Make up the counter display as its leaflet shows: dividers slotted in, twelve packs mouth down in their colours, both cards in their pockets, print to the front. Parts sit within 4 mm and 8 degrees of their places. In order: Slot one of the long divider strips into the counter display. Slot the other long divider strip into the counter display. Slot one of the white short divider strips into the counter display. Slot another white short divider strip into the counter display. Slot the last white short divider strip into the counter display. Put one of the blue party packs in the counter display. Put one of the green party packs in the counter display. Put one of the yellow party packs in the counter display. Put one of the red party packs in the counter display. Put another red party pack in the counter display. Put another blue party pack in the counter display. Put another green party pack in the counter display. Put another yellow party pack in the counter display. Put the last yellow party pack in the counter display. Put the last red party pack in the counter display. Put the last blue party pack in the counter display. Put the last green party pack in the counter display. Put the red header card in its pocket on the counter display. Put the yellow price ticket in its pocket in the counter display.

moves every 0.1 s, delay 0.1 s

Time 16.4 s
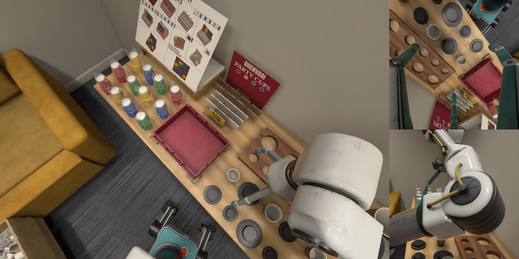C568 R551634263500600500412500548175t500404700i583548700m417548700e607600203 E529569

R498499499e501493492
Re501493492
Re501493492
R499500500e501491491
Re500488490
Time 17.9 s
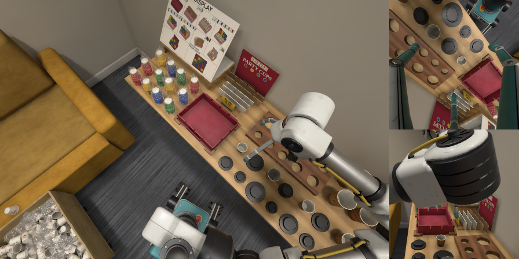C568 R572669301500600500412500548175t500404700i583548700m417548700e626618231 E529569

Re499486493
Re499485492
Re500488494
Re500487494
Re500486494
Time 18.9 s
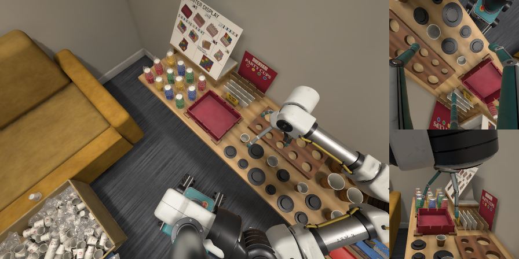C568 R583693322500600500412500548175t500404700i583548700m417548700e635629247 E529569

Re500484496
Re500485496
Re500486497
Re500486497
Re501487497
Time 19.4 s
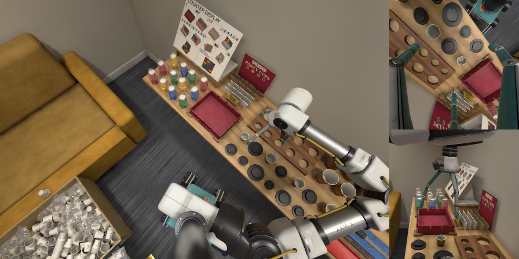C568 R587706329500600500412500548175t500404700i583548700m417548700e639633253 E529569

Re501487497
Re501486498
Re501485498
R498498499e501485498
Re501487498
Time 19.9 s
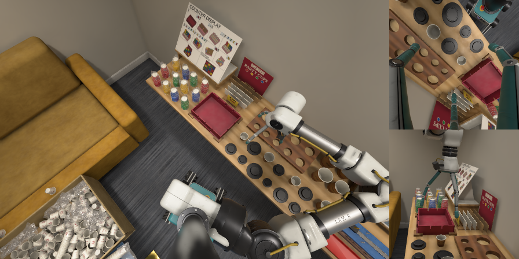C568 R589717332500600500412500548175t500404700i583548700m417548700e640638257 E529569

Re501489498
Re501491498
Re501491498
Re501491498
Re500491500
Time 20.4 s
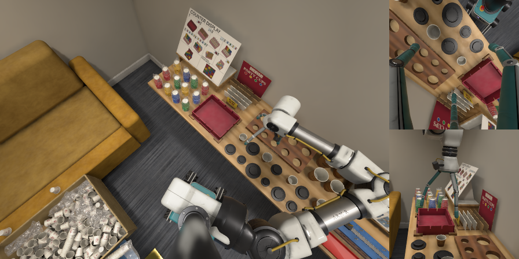C568 R590726333500600500412500548175t500404700i583548700m417548700e641642259 E529569

Re500493500
R499498500e501493498
Re501495498
Re501495498
Re501495498
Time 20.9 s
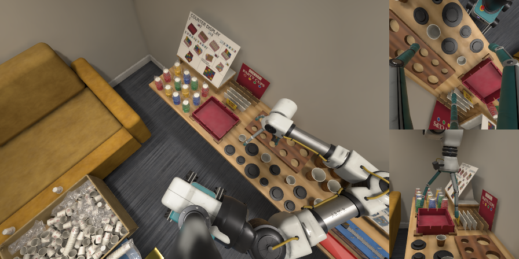C568 R590732334500600500412500548175t500404700i583548700m417548700e641645260 E529569

hold
Re501498498
Re501499498
hold
hold
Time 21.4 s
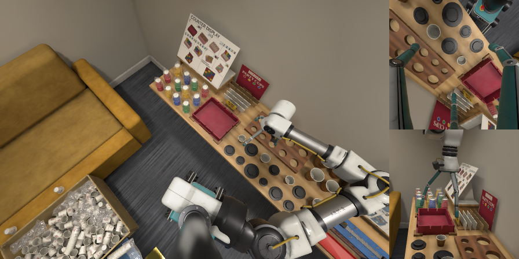C568 R590735334500600500412500548175t500404700i583548700m417548700e641646260 E529569

hold
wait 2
R498499500e501497498
Re501495499
Re500492500
Re501492499
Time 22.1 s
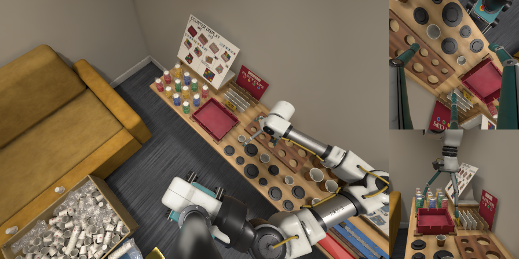C568 R590737334500600500412500548175t500404700i583548700m417548700e641648261 E529569

R498499499e501493499
R499498499e501494498
hold
hold
hold
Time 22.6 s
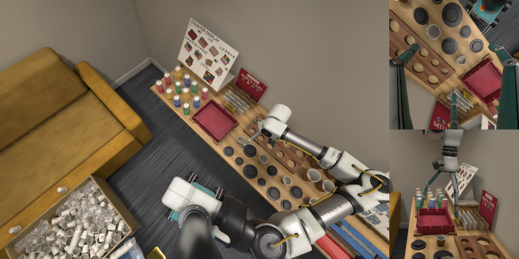C568 R590743335500600500412500548175t500404700i583548700m417548700e641650261 E529569

hold
B501502502
B503508510
B506518520
B510528532
B513538542
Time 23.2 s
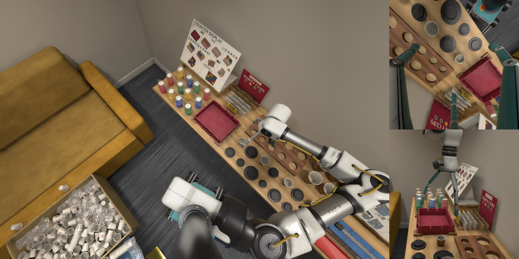C568 R588743336499600500412499548175t500404700i583548700m417548700e638650264 E529569

B515547552
B517554560
B519559568
B520563573
B521567577
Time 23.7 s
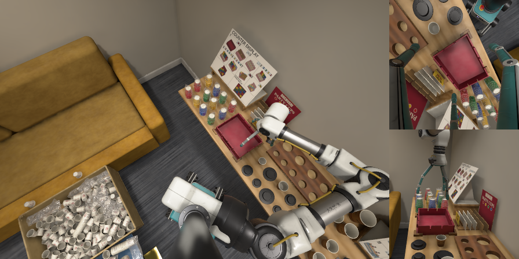C568 R587743336500600500412500548175t500404700i583548700m417548700e637650265 E529569

B522569579
B521570580
B521569578
B520566576
B519562571
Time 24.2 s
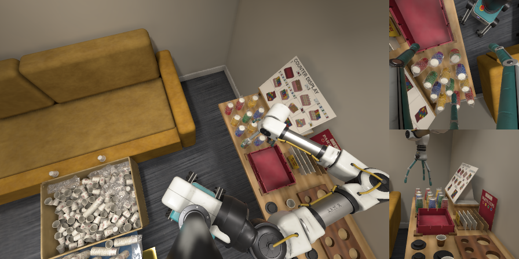C568 R588743335500600500412500548175t500404700i583548700m417548700e639650262 E529569

B518556565
B516550557
B514542548
B511533538
B509523528
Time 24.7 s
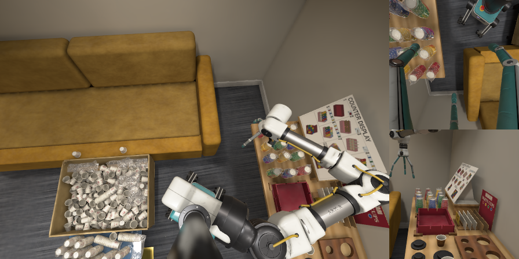C568 R591743333500600500412500548175t500404700i583548700m417548700e642650261 E529569

B505514517
hold
hold
hold
hold
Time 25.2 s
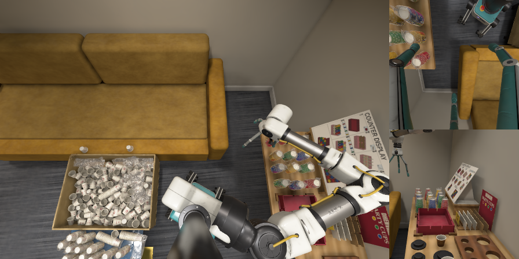C568 R592743333500600500412500548175t500404700i583548700m417548700e644650259 E529569

hold
hold
hold
hold
hold
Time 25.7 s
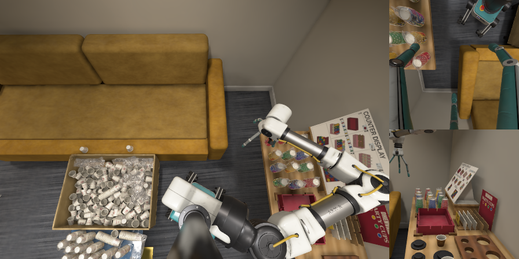C568 R590743335500600500412500548175t500404700i583548700m417548700e641650261 E529569

hold
hold
E490499
E468497
E437493
E404490
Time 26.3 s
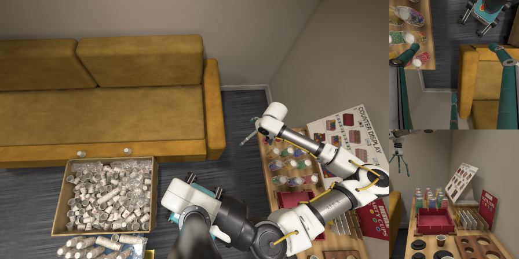C568 R580743342500600500408500539175t500404700i583548700m417548700e638650274 E523568

E375487
E352485
E338483
E332482
E336483
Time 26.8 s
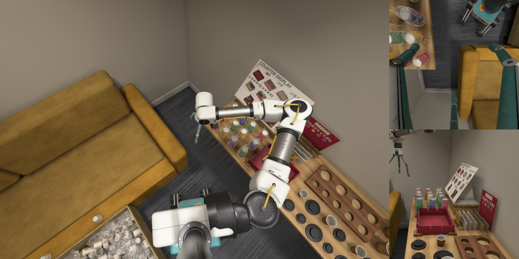C564 R502744366500600500403500476175t500404700i583548700m417548700e589651346 E486564

E349484
E370487
E399490
E434493
hold
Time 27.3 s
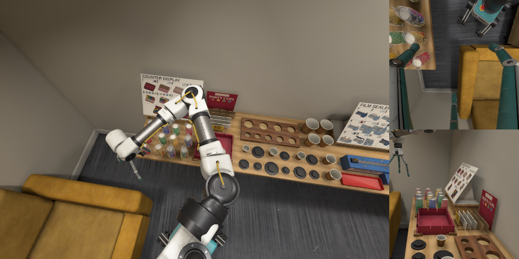C560 R415745329500600500445500417175t500404700i583548700m417548700e493652374 E444560

hold
hold
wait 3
R502499500500501500500
R508500508500505500500t500506500i495497500m505497500
R516502520500511500500t500512500i490494500m510494500
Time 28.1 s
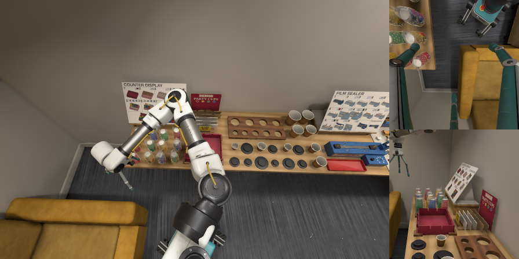C559 R411745324500600500449500414175t500404700i583548700m417548700e486652373 E441560

R527505534500518500500t500512500i490494500m510494500
R535506544500523500500t500511500i491495500m509495500
R541507549500526500500t500511500i490495500m510495500e560503512
R544507550500527500500t500511500i490495500m510495500e562501509
R545508550501528500500t500511500i491495500m509495500
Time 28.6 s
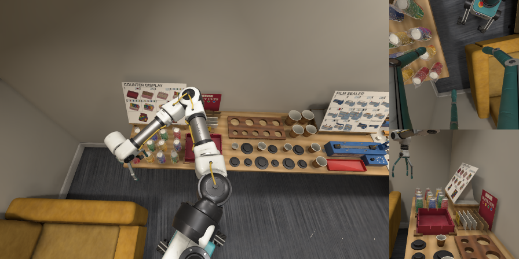C559 R423748341500600499426499433141t500424700i567539700m433539700e508654378 E441560

R546508549501528499500t500511500i491494500m509494500
R546508547501528499500t500511500i491494500m509494500
R547507546500527499500t500511500i490494500m510494500
R549507545500527500500t500511500i490494500m510494500
R550507545501527500500t500511500i490494500m510494500
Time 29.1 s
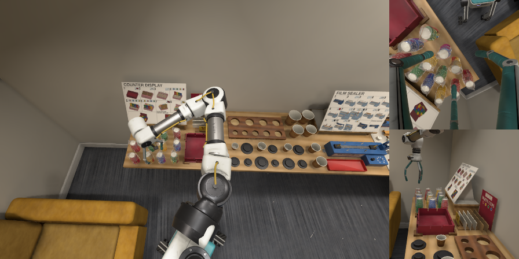C559 R440751360500600499406500465110t500440700i554531700m446531700e528655378 E441560

R552508543501528500500t500511500i490494500m510494500
R552508541501528500500t500512500i490494500m510494500
R553507539500528500500t500512500i490494500m510494500
R555507537500528499500t500512500i489494500m511494500
R557507535500528499500t500512500i489494500m511494500
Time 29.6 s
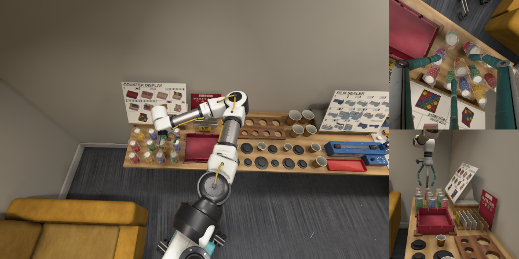C559 R462755379499600500400499505074t500458700i538522700m462522700e550656373 E441560

R558508533501527499500t500513500i489494500m511494500
R560508532501527500500t500513500i489494500m511494500
R560507530501527500500t500513500i489494500m511494500
R561507529500528500500t500506500i490494500m510495500
R560507529500528500500t500504500i495497500m505497500
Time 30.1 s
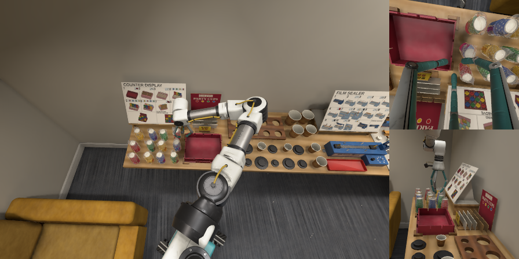C559 R489759396500600500413500549031t500480700i520511700m480511700e571655362 E441560

R558508533500528500500t500503499i497498499m503498499
R555510537501527499500t500501500m501499500
R549512543501527499500i499500500
R542514548501528499500
R533515554501528500500
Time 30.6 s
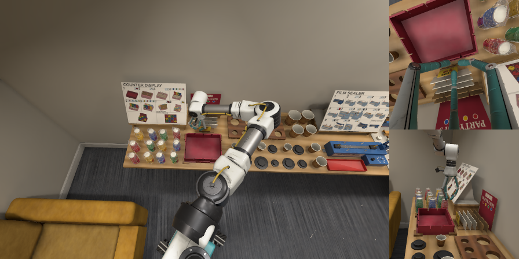C559 R512764412500600500440500580022t500482700i515509699m485509700e577653358 E441560

R525516558501528500500
R516517561501527500500
R509518562501527500500
R504518561501527499500
R503517558501526499500e428513533
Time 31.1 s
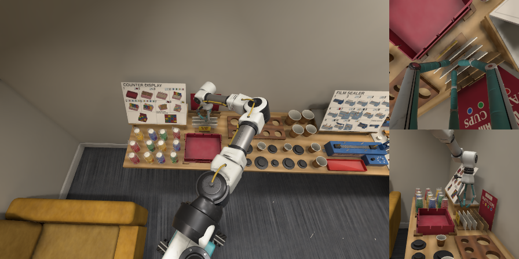C559 R521772438499600499477501597022t500482700i515509700m485509700e561657368 E441560

R502513547501521499500
R501506536502515500500
R501501518
hold
hold
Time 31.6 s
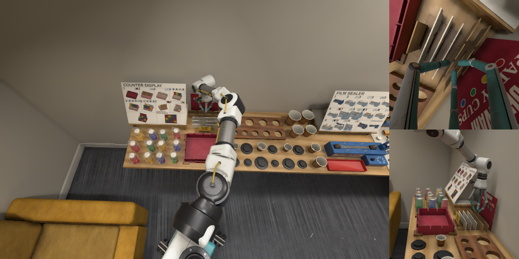C559 R522778455500600499502501600022t500482700i515509700m485509700e543661374 E441560

hold
hold
hold
R500497496
R500496494
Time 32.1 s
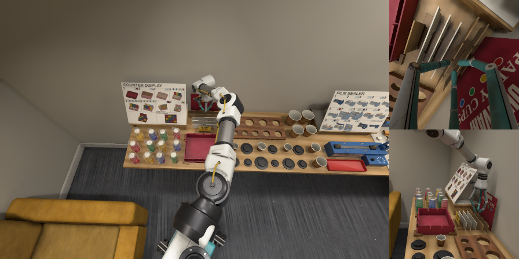C559 R522778455500600500502500600022t500482700i515509700m485509700e542661374 E441560

R500495493
hold
hold
hold
hold
R500505497500501500500
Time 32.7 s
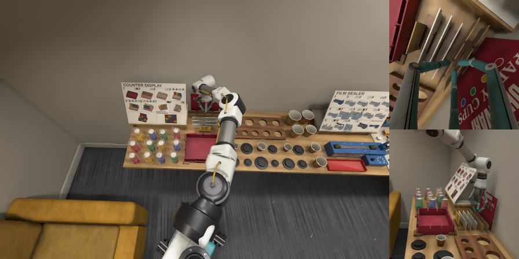C559 R522777455500600500502500600022t500482700i515509700m485509700e544661374 E441560

R501513498
R501523498
R501528498
R500526497
R500520497
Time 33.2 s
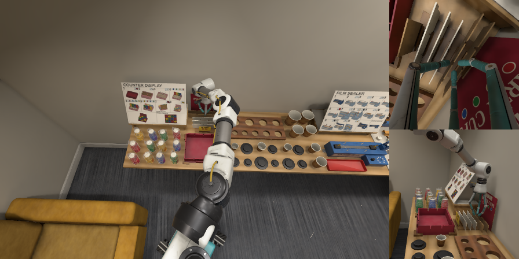C559 R522787455500600500503500600022t500482700i515509700m485509700e536667375 E441560

R500510496
hold
hold
hold
hold
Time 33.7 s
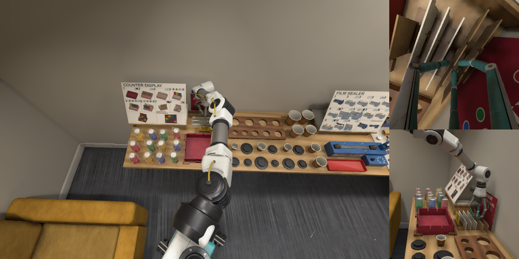C559 R522790455500600500503500600022t500482700i515509700m485509700e533669375 E441560

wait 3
R500496495
hold
hold
R500496496
hold
hold
Rt500506500i496497500m505497500
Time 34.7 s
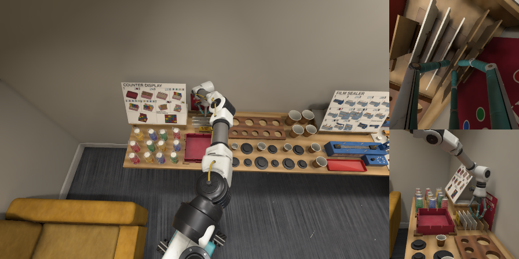C559 R522790455500600500503500600022t500482700i515509700m485509700e534669375 E441560

hold
Rt500506500i496497500m505497500
Rt500506500i495497500m505497500
Rt500506500i495497500m505497500
Rt500506500i495497500m505497500
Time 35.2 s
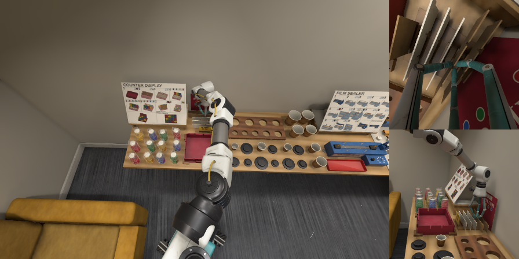C559 R522790455500600500503500600007t500491700i509505700m491505700e534669375 E441560

Rt500501499i499499499m506497499
Rt500507497i493495497m507495497
Rt500516493i482489491m517489491
Rt500525489i472483485m526483485
Rt500526488i472482484m528482483
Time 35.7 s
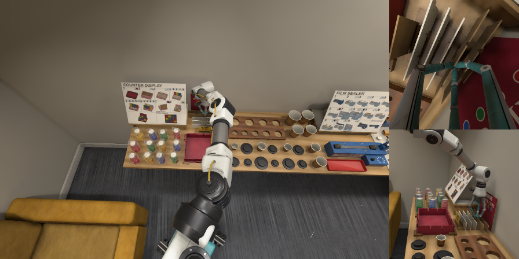C559 R522790455500600500503500600000t500493699i505504699m496504699e534669375 E441560

Ri473482485
R500490496i474482485m526481484
R500479495t500524490
R500463493
R500447489
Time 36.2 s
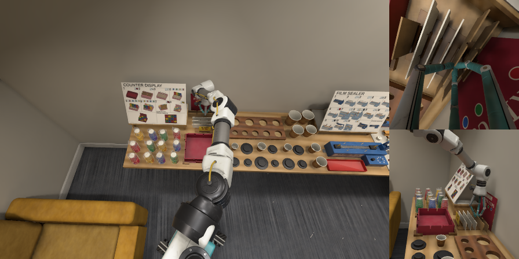C559 R522785454500600500503500600000t500494699i504504698m496504699e539665374 E441560

R500445477500500499500
R498456459
R497475441500500498500
R495488431500500498500i475481485m525480484
R494495428500500498500
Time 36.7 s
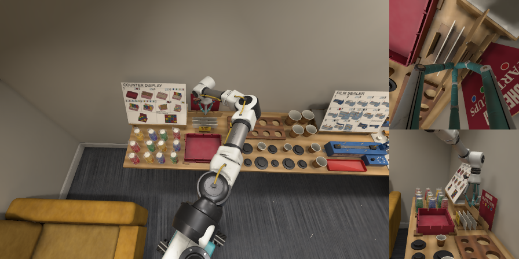C559 R521769438502600501503499600000t500494699i504504698m497504699e565657365 E441560

R494498428e539504474
R494499428499500498500e534504475
R494499428e531504476
R494499428499500498500i475481485m525479484e526500478
R494500428e522500480
